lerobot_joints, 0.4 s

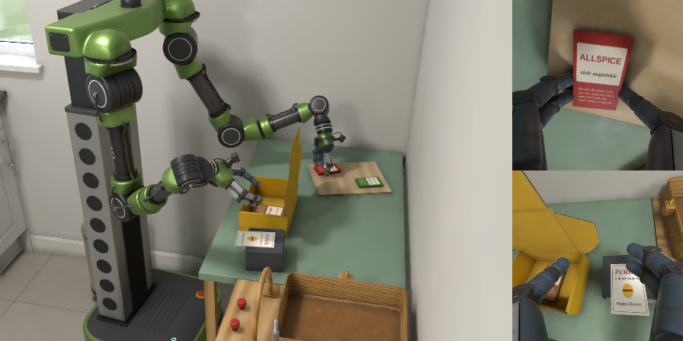R joints 22 -4 138 74 -103 70, 491 -185 1017, 77 34 -54, 34 -94 -10, 70, tips 0 -44 145, 12 43 147, -12 43 147. L joints 22 21 91 39 -98 114, 584 355 826, 0 0 -100, 58 -81 0, 53, tips 0 34 145, 12 -35 146, -12 -36 146. Torso joints 555. Base. Camera 954 -1569 1905, -28 83 -49, 95 32 1
{"right_j1.pos": 22.0, "right_j2.pos": -4.1, "right_j3.pos": 138.4, "right_j4.pos": 74.0, "right_j5.pos": -103.1, "right_j6.pos": 69.7, "right_grip.pos": 55, "right_thumb_x.pos": 0.0, "right_thumb_y.pos": -43.7, "right_thumb_z.pos": 145.5, "right_index_x.pos": 11.5, "right_index_y.pos": 43.0, "right_index_z.pos": 146.9, "right_middle_x.pos": -11.5, "right_middle_y.pos": 43.0, "right_middle_z.pos": 146.9, "left_j1.pos": 22.4, "left_j2.pos": 20.7, "left_j3.pos": 91.0, "left_j4.pos": 39.1, "left_j5.pos": -98.4, "left_j6.pos": 113.8, "left_grip.pos": 42, "left_thumb_x.pos": 0.0, "left_thumb_y.pos": 34.1, "left_thumb_z.pos": 145.0, "left_index_x.pos": 11.5, "left_index_y.pos": -35.3, "left_index_z.pos": 146.3, "left_middle_x.pos": -11.5, "left_middle_y.pos": -36.1, "left_middle_z.pos": 146.3, "t1.pos": 554.9, "forward.pos": 0.0, "left.pos": 0.0, "turn_left.pos": 0.0}

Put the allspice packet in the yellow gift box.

{"right_j1.pos": 22.1, "right_j2.pos": -4.2, "right_j3.pos": 138.5, "right_j4.pos": 74.1, "right_j5.pos": -103.2, "right_j6.pos": 69.7, "right_grip.pos": 55, "right_thumb_x.pos": 0.0, "right_thumb_y.pos": -43.7, "right_thumb_z.pos": 145.5, "right_index_x.pos": 11.5, "right_index_y.pos": 42.8, "right_index_z.pos": 146.9, "right_middle_x.pos": -11.5, "right_middle_y.pos": 42.8, "right_middle_z.pos": 146.9, "left_j1.pos": 22.5, "left_j2.pos": 22.0, "left_j3.pos": 94.4, "left_j4.pos": 39.8, "left_j5.pos": -102.2, "left_j6.pos": 116.9, "left_grip.pos": 30, "left_thumb_x.pos": 0.0, "left_thumb_y.pos": 21.2, "left_thumb_z.pos": 142.3, "left_index_x.pos": 11.5, "left_index_y.pos": -23.5, "left_index_z.pos": 144.4, "left_middle_x.pos": -11.5, "left_middle_y.pos": -24.1, "left_middle_z.pos": 144.3, "t1.pos": 554.8, "forward.pos": 0.1, "left.pos": 0.1, "turn_left.pos": 0.0}
